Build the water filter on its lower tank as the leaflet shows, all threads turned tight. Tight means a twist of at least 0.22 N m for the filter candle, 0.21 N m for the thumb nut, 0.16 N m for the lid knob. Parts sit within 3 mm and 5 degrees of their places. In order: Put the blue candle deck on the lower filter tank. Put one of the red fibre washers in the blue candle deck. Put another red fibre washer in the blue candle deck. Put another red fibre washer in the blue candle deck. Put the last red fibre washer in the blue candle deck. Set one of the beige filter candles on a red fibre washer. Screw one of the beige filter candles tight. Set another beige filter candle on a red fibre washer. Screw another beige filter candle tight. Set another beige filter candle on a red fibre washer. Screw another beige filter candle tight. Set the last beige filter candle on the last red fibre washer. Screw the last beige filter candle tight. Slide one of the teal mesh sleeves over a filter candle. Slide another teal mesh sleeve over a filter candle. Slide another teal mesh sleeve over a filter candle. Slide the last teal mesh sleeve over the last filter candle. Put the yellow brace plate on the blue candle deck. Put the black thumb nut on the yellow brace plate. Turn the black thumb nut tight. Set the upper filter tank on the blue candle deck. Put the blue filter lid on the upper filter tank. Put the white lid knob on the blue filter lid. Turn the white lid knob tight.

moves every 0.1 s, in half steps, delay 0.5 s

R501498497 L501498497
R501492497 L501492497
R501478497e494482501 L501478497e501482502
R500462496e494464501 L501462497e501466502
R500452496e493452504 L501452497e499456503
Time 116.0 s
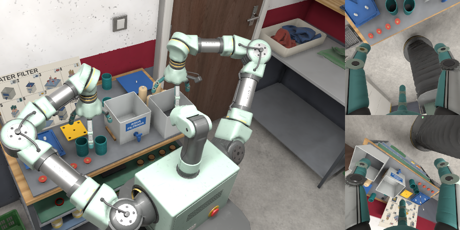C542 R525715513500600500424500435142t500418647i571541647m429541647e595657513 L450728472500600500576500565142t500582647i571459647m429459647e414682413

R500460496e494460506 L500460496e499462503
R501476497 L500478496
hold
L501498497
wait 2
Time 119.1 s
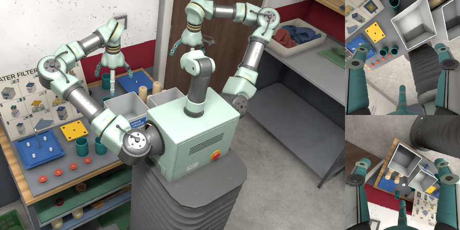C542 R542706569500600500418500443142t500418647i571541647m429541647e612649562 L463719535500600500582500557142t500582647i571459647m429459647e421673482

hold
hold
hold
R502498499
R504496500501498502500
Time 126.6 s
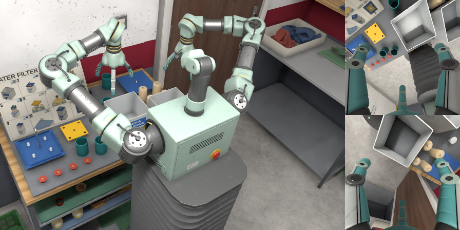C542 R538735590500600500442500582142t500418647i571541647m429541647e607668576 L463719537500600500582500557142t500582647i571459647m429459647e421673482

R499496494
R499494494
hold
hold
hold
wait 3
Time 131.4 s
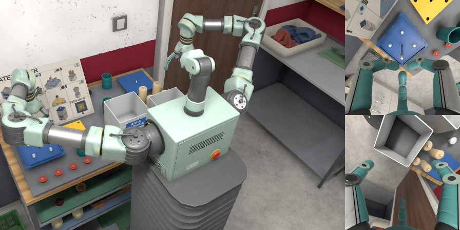C542 R538734590500600500442500582134t500425646i565537647m435537647e607668576 L382763506500600500594500534017t500519632i514492630m487492630e401698438

L501546502t500497499i497502499m503501499
L501540502t500497500i497501500m502501500
L502532499t500497498i497502498m503502498
L503530498t500494496i493504495m507504495
L501528497t500499499i498501499m502501499
L502528496t500497499i495503498m504502498
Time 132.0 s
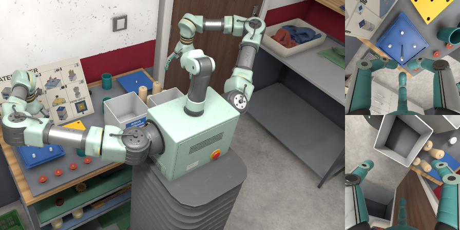C542 R538734590500600500442500582134t500425646i565537647m435537647e607668576 L382766506500600499594500534023t500519633i517490633m483490632e401699439

L502518499t500503503i503498504m497498504
Li503498503
Li505498503m497498503
R503498498 Lt500496501i497502501m503501501
Lt500495500m504502500
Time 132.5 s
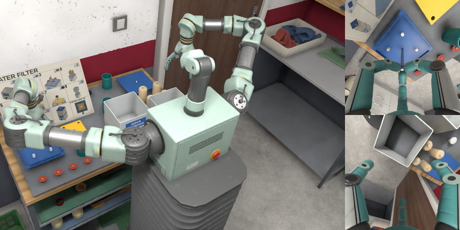C542 R538734590500600500442500582134t500425646i565537647m435537647e607668576 L382775507500600499594500534009t500513630i510494629m489494629e401704440

Lt500495500m504503500
Lt500495500i495503500m504503500
Lt500500499i499500499m504503500
Lt500498498i497502497m503501498
Lt500495495i492504493m507504493
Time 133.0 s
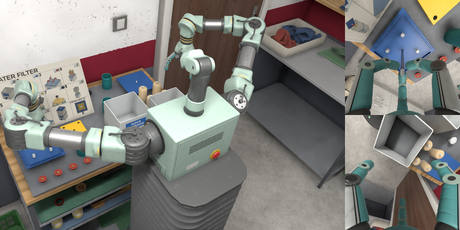C542 R538735590500600500442500582134t500425646i565537647m435537647e607668576 L382778507500600499594500534014t500515633i513493633m487492633e401705440

Lt500493495i490505492m508505492
L502492499
L502464499i492505494m507504494
L505432501
L518400506i491505494m508504494
L535384511
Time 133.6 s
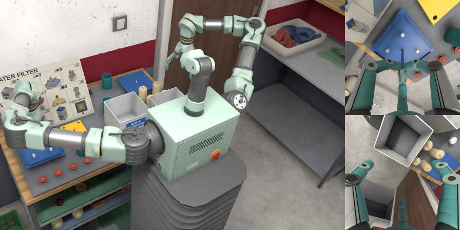C542 R538735590500600500442500582134t500425646i565537647m435537647e608668576 L382777507500600499594500534005t500511633i510495633m492495633e401705440

L558388523t500493496i490506493m509505493
L579404534t500492495i489506491m510506492
L598428541i488507490m511506491
L608444547t500492494
L614456548i488507491
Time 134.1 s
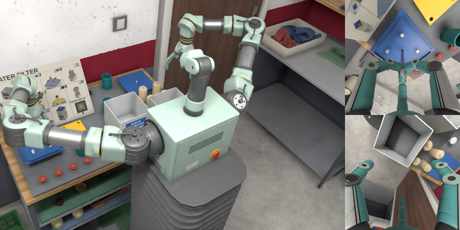C542 R538735590500600500442500582134t500425646i565537647m435537647e608668576 L382769507500600500594500534003t500510632i509496632m492495632e401701439

L616460549
L616460549
L616460549
L614460548
L614462548502502499500
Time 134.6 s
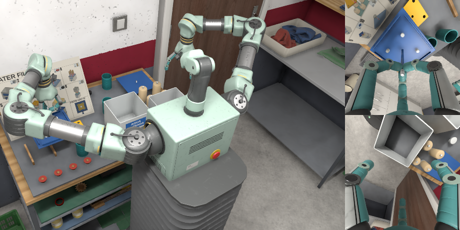C542 R538735590500600500442500582134t500425646i565537647m435537647e608668576 L397750514499600500594501534003t500509632i508496632m492495632e403691444

L615462547
L615462547e538486585
L615462547e545484590
L614462548e551486591
L614462548
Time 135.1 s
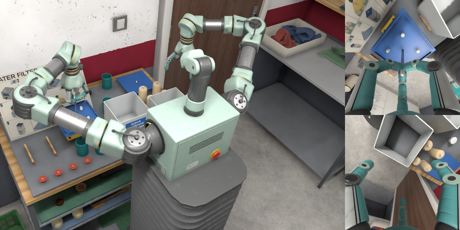C542 R538735590500600500442500582134t500425646i565537647m435537647e608668576 L423742525499600499594501534003t500509632i508496632m492495632e406686459

L613466546
L608490542
L597518539
L568546527
L536556513
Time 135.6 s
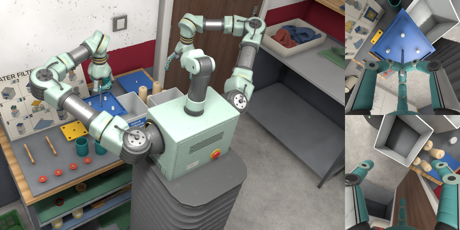C542 R538735590500600500442500582134t500425646i565537647m435537647e608668576 L451733538500600500594501533003t500509632i508496632m492495632e415681477

L510542501
hold
hold
hold
hold
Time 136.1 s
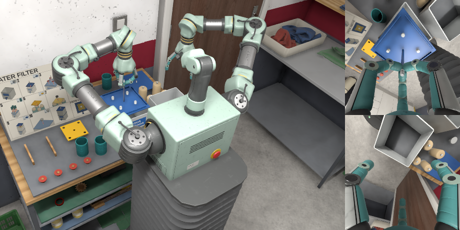C542 R539735590500600500442500582134t500425646i565537647m435537647e608668576 L472733547500600500594501533003t500509632i508496632m492495632e428681495

hold
hold
L497496495
hold
L497496495
